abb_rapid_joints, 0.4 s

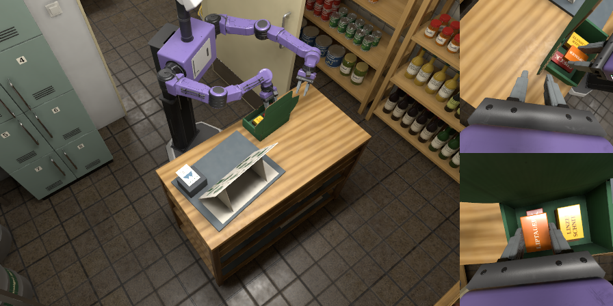R joints 92 3 76 78 42 96 72, 560 36 968, 37 -16 -91, -39 -92 1, 50. L joints 95 19 80 37 100 94 -101, 686 139 1062, 2 -50 -87, -100 -5 0, 34. Torso joints 816. Base. Camera 980 -1237 2583, -26 46 -85, 89 46 -2
T_ROB_R: MoveAbsJ [91.9,3.4,75.6,77.6,41.8,96.3,71.7], vmax, fine, tool0;
T_ROB_R: g_MoveTo 49.7;
T_ROB_L: MoveAbsJ [94.5,19.0,79.8,36.8,99.7,94.1,-101.4], vmax, fine, tool0;
T_ROB_L: g_MoveTo 34.3;
Set_torso [816.4];
Set_base [0.0,0.0,0.0];

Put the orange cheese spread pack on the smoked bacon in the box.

T_ROB_R: MoveAbsJ [91.3,3.4,75.6,77.5,41.3,95.5,72.0], vmax, fine, tool0;
T_ROB_R: g_MoveTo 47.5;
